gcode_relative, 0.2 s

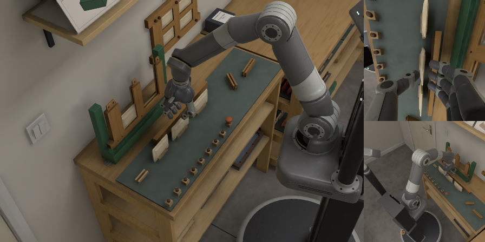R 581 -49 130, 9 -3 -100, 96 -27 10, 20, tips 0 -23 176, 30 20 178, 0 20 178, -30 20 178. Base. Camera 113 1133 1505, 24 -62 -75, -95 -31 -5

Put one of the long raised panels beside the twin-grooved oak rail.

G91 G1 X0.2 Y0.3 Z-1.7 A0.0 B0.0 C0.0 S20.5
